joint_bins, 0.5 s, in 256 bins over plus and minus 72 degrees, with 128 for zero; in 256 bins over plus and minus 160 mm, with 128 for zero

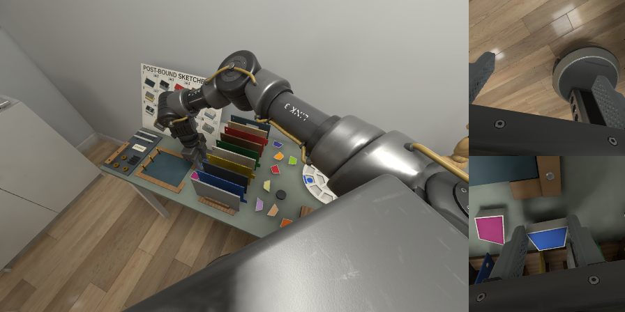R joints 90 -4 -124 63 -69 19 -70, 558 -84 35, -12 -13 -98, 75 -66 0, 45. L joints -29 137 21 111 -59 31 141, 456 440 309, 0 0 -100, 0 -100 0, 110. Torso joints 692. Base. Head -25 53. Camera 118 -31 639, 54 -25 -80, -42 -91 0

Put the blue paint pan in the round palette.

147 132 129 126 117 144 115 95 128 128 128 128 128 128 128 255 128 128 128 128 128 128
